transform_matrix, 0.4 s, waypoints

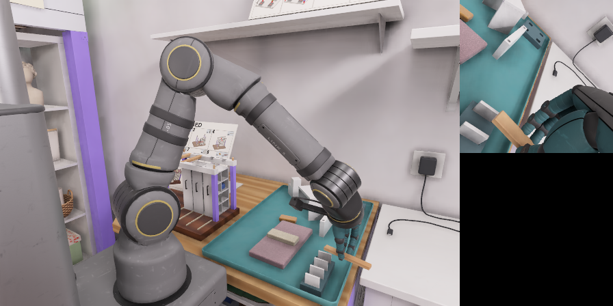R 322 -300 78, 0 0 -100, 98 -19 0, 10, tips 12 26 105, 20 49 106, 5 49 106. Base. Camera -244 -392 438, 80 54 -26, 56 -83 -2
matrix: 0.190 0.982 0.004 0.322 0.982 -0.190 0.004 -0.300 0.004 0.003 -1.000 0.078; gripper: 0.010; thumb: 0.012 0.026 0.105; index: 0.020 0.049 0.106; middle: 0.005 0.049 0.106
base: 0.000 0.000 0.000

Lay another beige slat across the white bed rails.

matrix: -0.145 0.989 0.004 0.346 0.989 0.145 0.008 -0.176 0.007 0.005 -1.000 0.171; gripper: 0.000; thumb: 0.013 0.033 0.104; index: 0.020 0.046 0.105; middle: 0.005 0.045 0.104
